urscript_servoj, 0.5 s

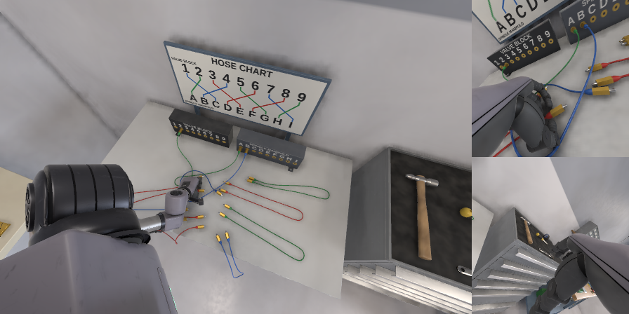R joints -25 15 140 0 -50 0, 406 -311 295, 48 -16 -86, 87 20 44, 96, tips 15 -12 123, 26 105 124, 5 106 125, -16 106 122, -40 102 103. L joints -44 11 97 -39 -40 99, 175 400 -2, 10 -6 -99, -49 -87 0, 13, tips 15 -27 108, 23 -66 110, 5 -44 74, -11 -40 66, -27 -38 59. Torso joints 601. Base. Head 62 62. Camera 190 57 896, 22 41 -88, 88 -47 0
servoj([-0.4340, 0.2582, 2.4422, -0.0045, -0.8745, -0.0011]) # right
rq_move(0) # right
set_thumb([0.015, -0.012, 0.123]) # right
set_index([0.026, 0.105, 0.124]) # right
set_middle([0.005, 0.106, 0.125]) # right
set_ring([-0.016, 0.106, 0.122]) # right
set_little([-0.040, 0.102, 0.103]) # right
servoj([-0.7604, 0.1958, 1.7008, -0.6784, -0.6999, 1.7318]) # left
rq_move(222) # left
set_thumb([0.015, -0.027, 0.108]) # left
set_index([0.023, -0.066, 0.110]) # left
set_middle([0.005, -0.044, 0.074]) # left
set_ring([-0.011, -0.040, 0.066]) # left
set_little([-0.027, -0.038, 0.059]) # left
set_torso([0.601])
set_base([0.000, 0.000, 0.0000])
set_head([1.0781, 1.0833])

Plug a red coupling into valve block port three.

servoj([-0.7590, 0.1949, 1.6961, -0.6813, -0.6965, 1.7349]) # left
rq_move(242) # left
set_thumb([0.015, -0.033, 0.108]) # left
set_index([0.022, -0.060, 0.110]) # left
set_middle([0.005, -0.043, 0.073]) # left
set_ring([-0.012, -0.040, 0.065]) # left
